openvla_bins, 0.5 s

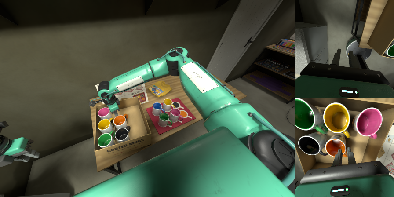R -215 96 656, -1 67 74, -56 -62 55, 17. L -506 253 428, 0 67 74, 92 -29 26, 26. Base. Head -22 48. Camera 800, 0 -67 -74

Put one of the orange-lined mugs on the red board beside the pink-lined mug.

129 151 156 130 129 129 40 128 128 128 128 128 128 59 128 128 128 128 128
